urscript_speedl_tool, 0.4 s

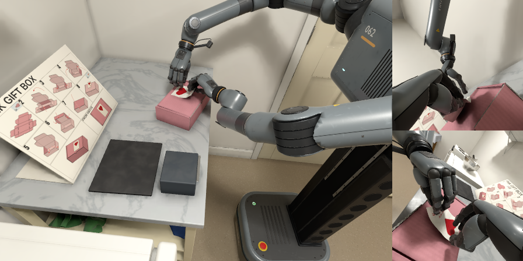R -29 533 818, -1 100 2, -43 1 -90, 20, tips 17 29 124, 25 64 125, 6 65 125, -14 66 121. L 30 530 772, -54 70 47, 42 71 -56, 0, tips 17 -41 123, 24 -53 124, 6 -52 124, -13 -49 120. Base. Camera 646, 4 71 70, 100 -6 0

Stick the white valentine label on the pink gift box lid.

speedl(in_tool([0.005, 0.034, 0.056, 0.00, 0.00, 0.00]), a=5) # right
rq_move(203) # right
set_thumb([0.000, 0.000, 0.000]) # right
set_index([0.000, 0.000, 0.000]) # right
set_middle([0.000, 0.000, 0.000]) # right
set_ring([0.000, 0.000, 0.000]) # right
speedl(in_tool([0.004, 0.003, 0.003, -0.01, -0.07, -0.07]), a=5) # left
rq_move(255) # left
set_thumb([0.000, 0.000, 0.000]) # left
set_index([0.000, 0.000, 0.000]) # left
set_middle([0.000, 0.000, 0.000]) # left
set_ring([0.000, 0.000, 0.000]) # left
set_base([0.000, 0.000, 0.000])
